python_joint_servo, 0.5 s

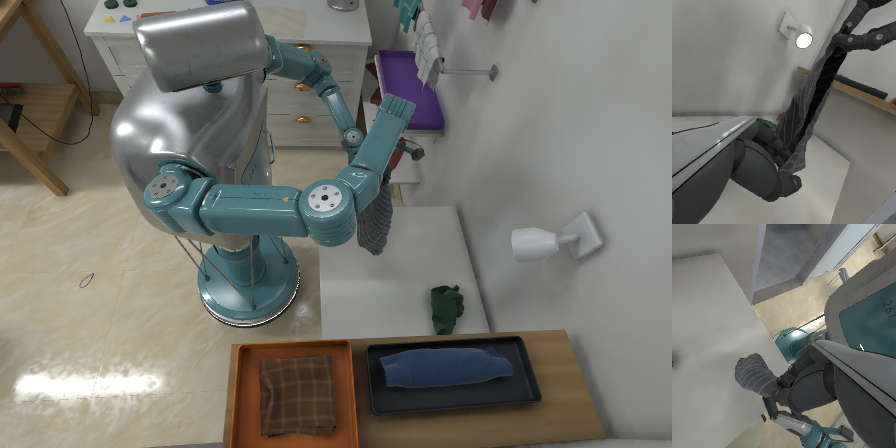R joints 111 7 -92 83 107 -94 -132, 477 10 356, 47 25 -85, -75 -39 -53, 0, tips 16 43 124, 20 52 126, 4 43 123. L joints 45 50 -73 104 129 -11 -5, 428 46 173, -24 -89 -39, -96 27 0, 22, tips 15 -28 124, 21 -65 125, 4 -65 126. Torso joints 298. Base. Camera 389 -573 1079, -2 51 -86, 98 16 8
right.servo_j([1.932, 0.120, -1.601, 1.448, 1.864, -1.648, -2.298])
right.gripper.move(0.000)
right.move_thumb(0.016, 0.043, 0.124)
right.move_index(0.020, 0.052, 0.126)
right.move_middle(0.004, 0.043, 0.123)
left.servo_j([0.783, 0.867, -1.279, 1.809, 2.252, -0.197, -0.091])
left.gripper.move(0.022)
left.move_thumb(0.015, -0.028, 0.124)
left.move_index(0.021, -0.065, 0.125)
left.move_middle(0.004, -0.065, 0.126)
torso.move(0.298)
base.move(0.000, 0.000, 0.000)

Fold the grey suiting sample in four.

right.move_thumb(0.017, 0.058, 0.117)
right.move_index(0.020, 0.037, 0.120)
right.move_middle(0.005, 0.041, 0.122)
left.servo_j([0.803, 0.826, -1.321, 1.791, 2.227, -0.161, -0.070])
left.move_thumb(0.015, -0.028, 0.125)
left.move_index(0.021, -0.065, 0.126)
left.move_middle(0.004, -0.066, 0.126)
